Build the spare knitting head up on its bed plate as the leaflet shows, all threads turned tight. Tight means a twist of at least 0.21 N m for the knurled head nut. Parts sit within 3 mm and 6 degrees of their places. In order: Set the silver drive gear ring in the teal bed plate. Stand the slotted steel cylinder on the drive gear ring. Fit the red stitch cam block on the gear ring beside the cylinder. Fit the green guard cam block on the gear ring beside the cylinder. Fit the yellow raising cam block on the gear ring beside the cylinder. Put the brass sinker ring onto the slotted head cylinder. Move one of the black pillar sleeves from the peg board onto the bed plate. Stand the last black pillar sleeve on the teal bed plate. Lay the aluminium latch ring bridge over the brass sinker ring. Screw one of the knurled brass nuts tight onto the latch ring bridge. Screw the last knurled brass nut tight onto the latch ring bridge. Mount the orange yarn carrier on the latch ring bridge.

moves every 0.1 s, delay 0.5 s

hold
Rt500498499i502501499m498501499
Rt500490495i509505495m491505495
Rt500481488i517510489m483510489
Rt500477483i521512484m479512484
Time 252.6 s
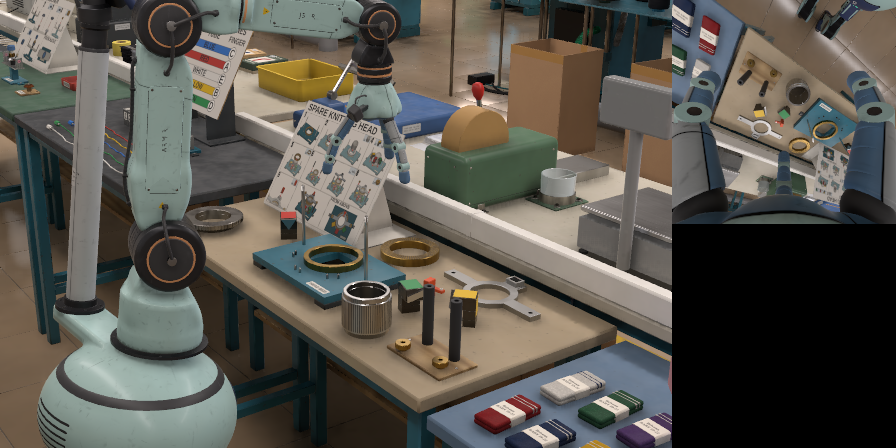C521 R520641681500600500439500579142t500418647i571541647m429541647e437574656

Rt500482485i517510486m483510486
Rt500491491
Rt500497497
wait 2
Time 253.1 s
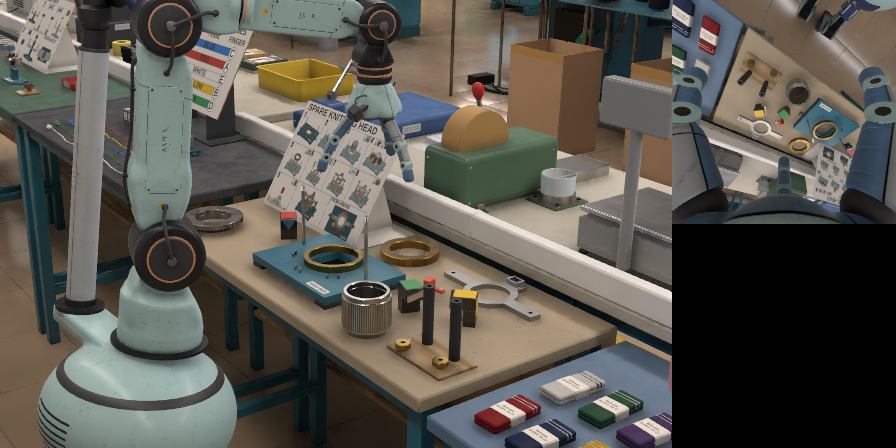C521 R520642681500600500439500579142t500400636i586549637m414549637e437574656

B501502500
B504506500
B509513500
B513519500
B516525500
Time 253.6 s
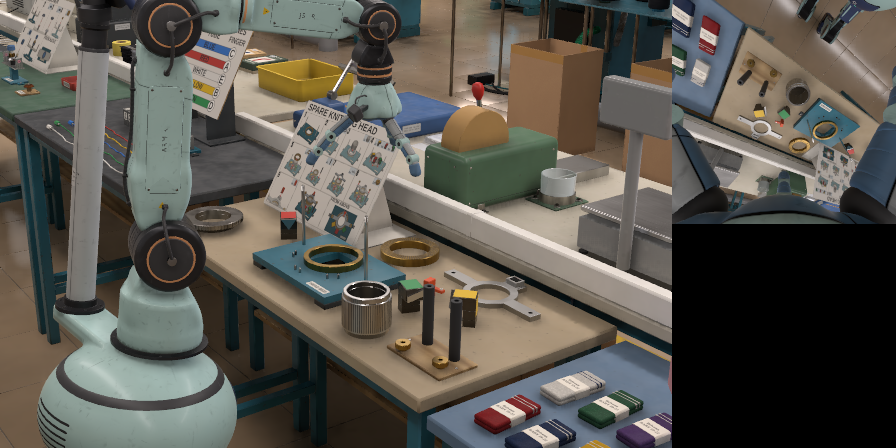C521 R520642681500600500439500579142t500391627i595555629m405555629e437574656

B519529500
B522532500
B523533500
B523534500
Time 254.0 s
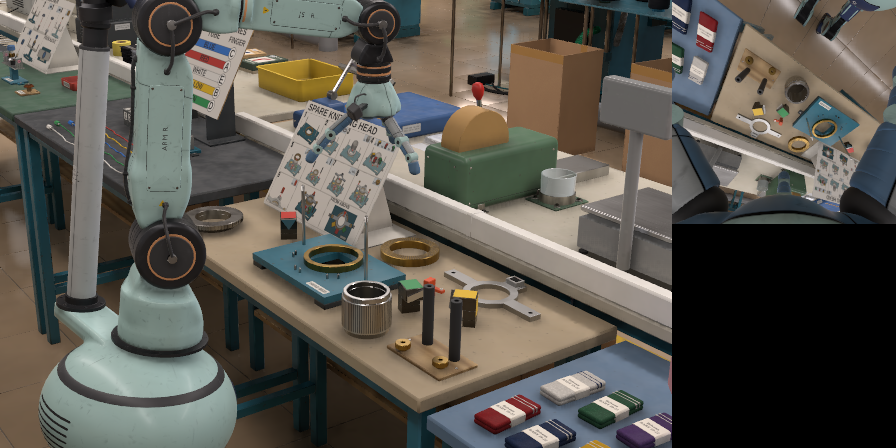C521 R519642689500600500439500579142t500391627i595555629m405555629e436574662

B522534500
B521532499
B519529499
B517524500
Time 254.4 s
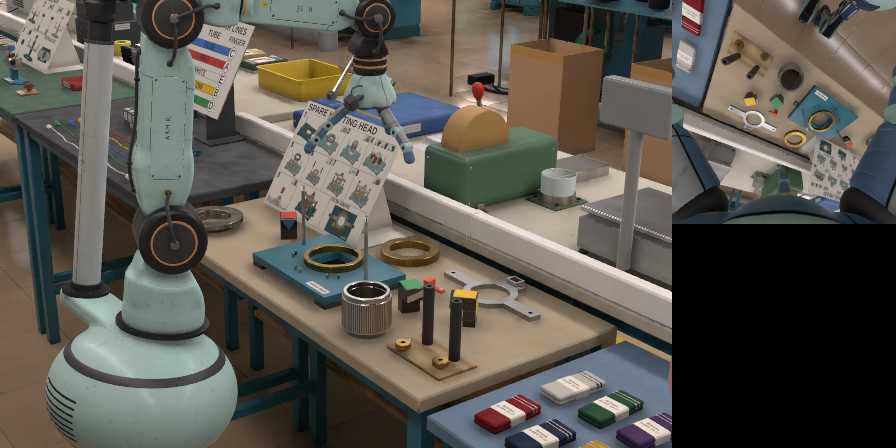C521 R518642704500600500439500579142t500391627i595555629m405555629e435574678

B514519500
B509514500
B505508500
hold
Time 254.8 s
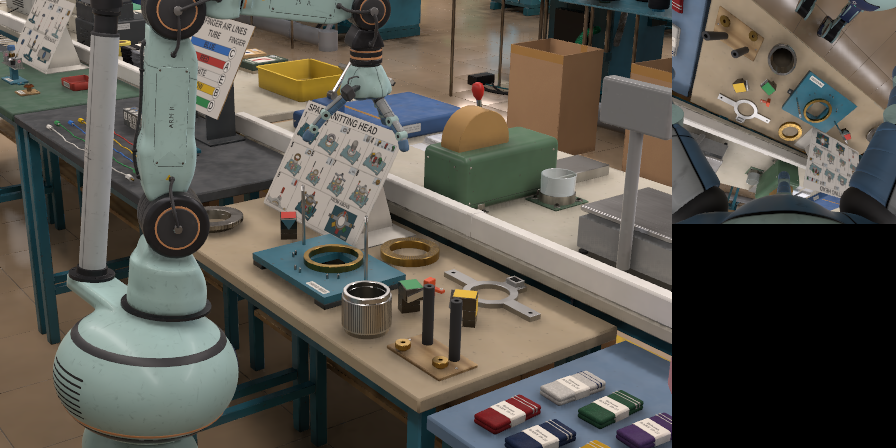C521 R517642721500600500439500579142t500391627i595555629m405555629e434574695

hold
hold
hold
hold
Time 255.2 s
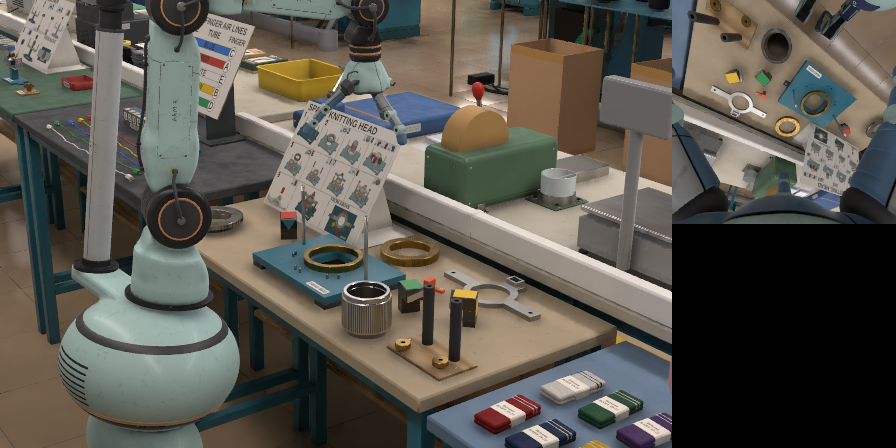C521 R516642729500600500439500579142t500391627i595555629m405555629e433574703

R494502508500502500500t500511509i490494507m510494507
R488504517500504500500t500512510i488493508m512493508
R481510529500506500500t500511508i489494508m511494508
R475517538500507500500t500506505i496498503m504498503
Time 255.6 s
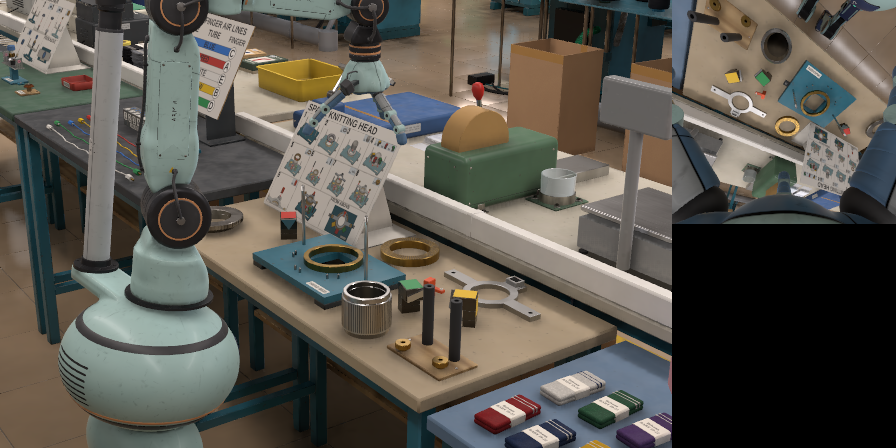C521 R517642728500600500439500579142t500391627i595555629m405555629e433574703

R471521543501508500500t500502501i497498502m503498502
R470521544501509500500t500511505i485491508m515491508
R469521545501510500500t500504502i494497504m506497504
R470522545501510501500t500511505i486492507m514492507
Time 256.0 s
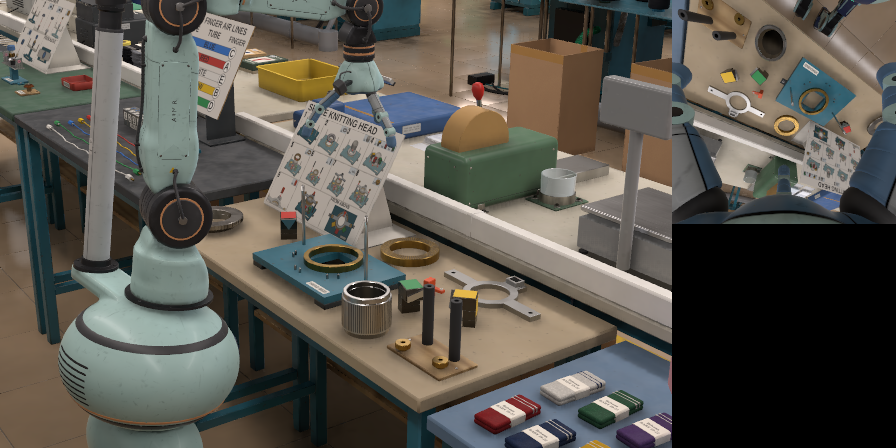C521 R510645738500600499445500583142t500403637i584549637m416549637e432574702

R470522545501509501500t500498500i501501500m499501500
R470523545501509501500t500495498i507504496m493504496
R470523545502509501500
R470523545502509500500
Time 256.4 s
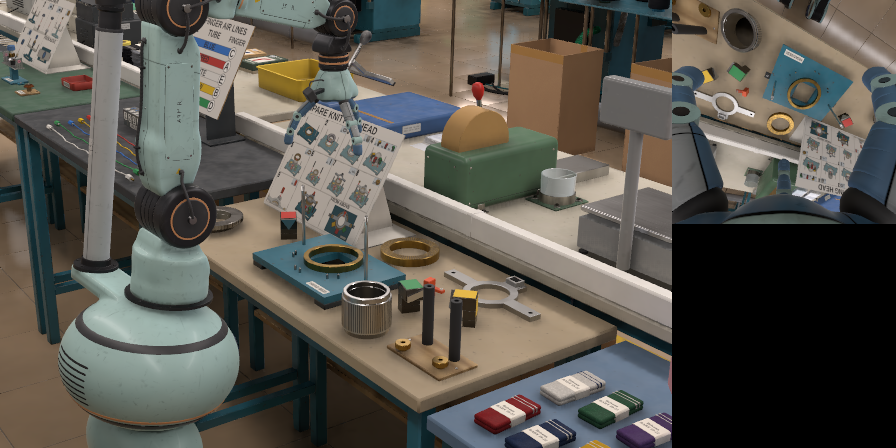C521 R499653755501600499455501589142t500410641i575543642m425543642e433574700

R469523545501509500500
R469523545501509501500
R470524545501509501500
R471524545501510501500
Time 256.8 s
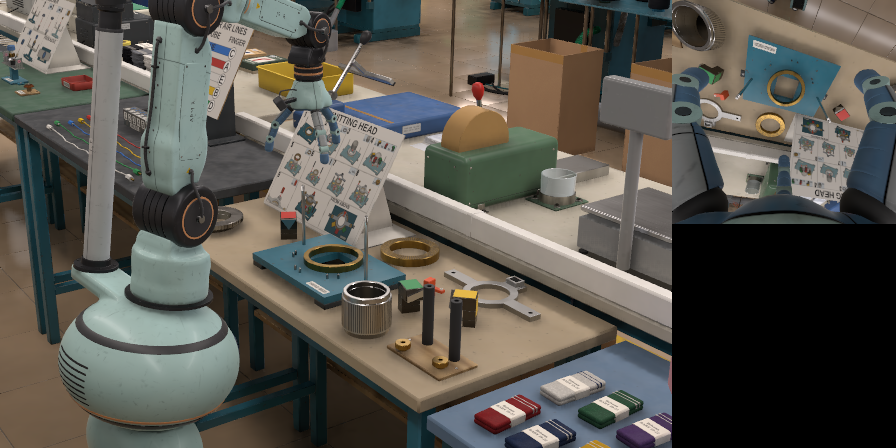C521 R485663774500600499468501595142t500407640i579546641m421546641e440575705

R471524544501509501500
R471524544502509500500
R470525544502509500500
R470526545501509501500
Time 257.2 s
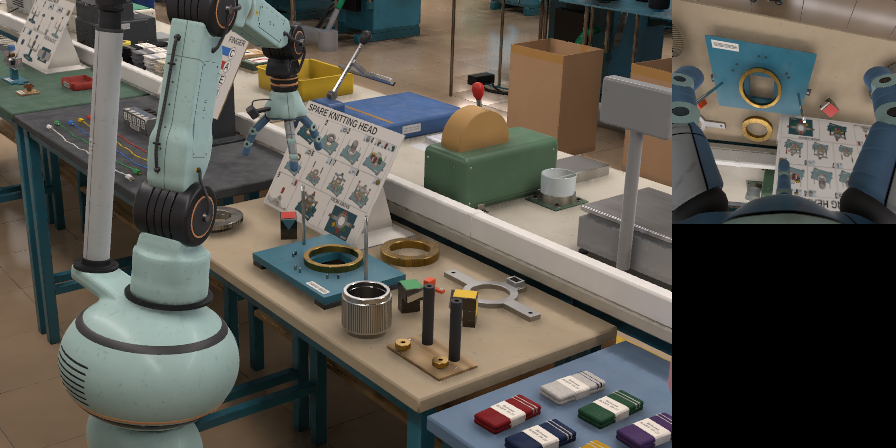C521 R472673793500600499481501598142t500406639i581547639m419547639e445577718

R471526544501509501500
R471526544501509501500
R470526544501509500500
R471527543501509500500
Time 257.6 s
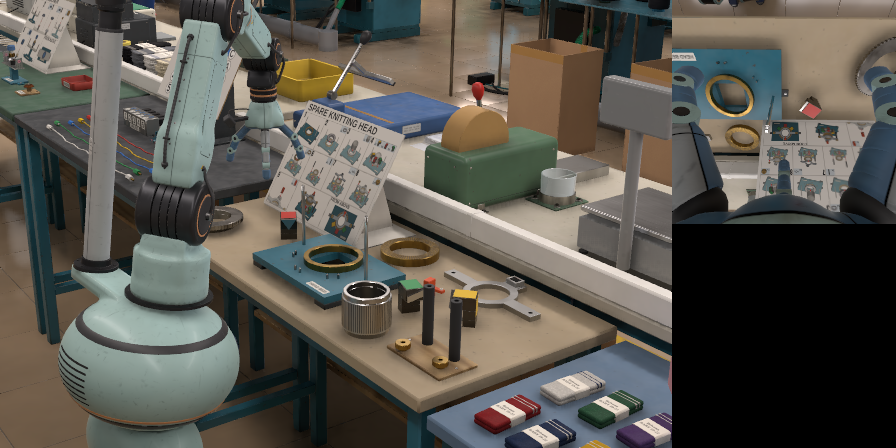C521 R459683812501600499495501600142t500406639i581547639m419547639e446583735

R472528543501509500500
R472528543501509501500
R473530542502508501500
R473533541502508500500
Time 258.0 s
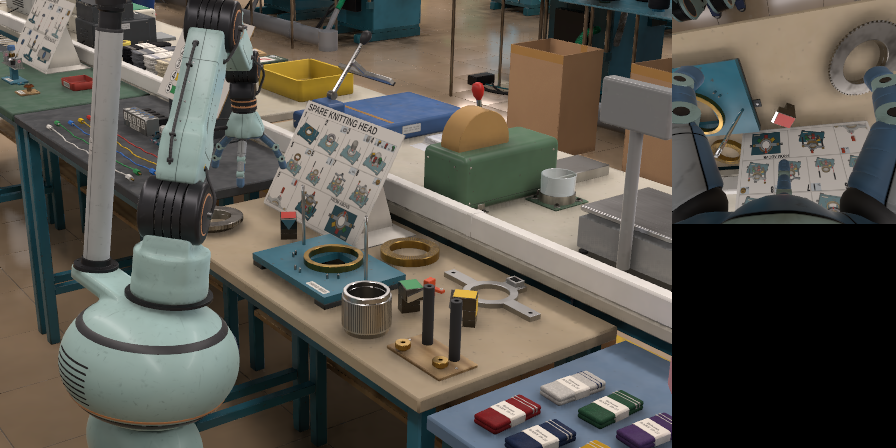C521 R444696834500600499511501599142t500406639i581547639m419547639e443594753

R476535536501508500500
R480536531501506500500
R487531520501504500500
R494523510
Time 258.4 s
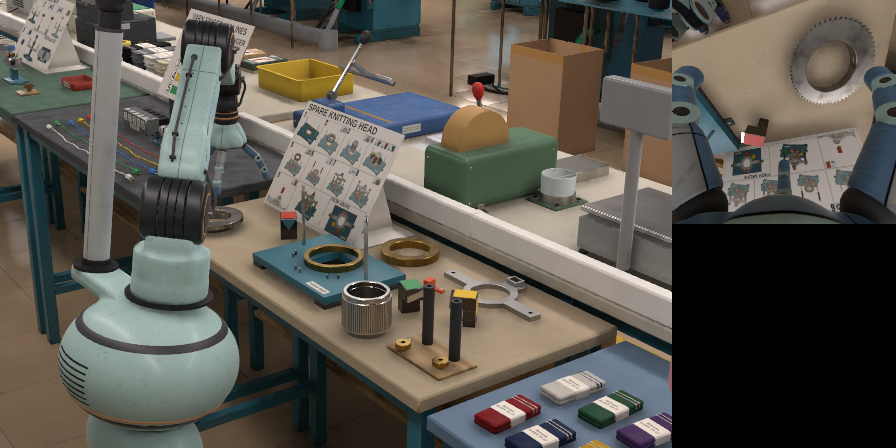C521 R433707850500600499522501598142t500406639i581547639m419547639e437610770

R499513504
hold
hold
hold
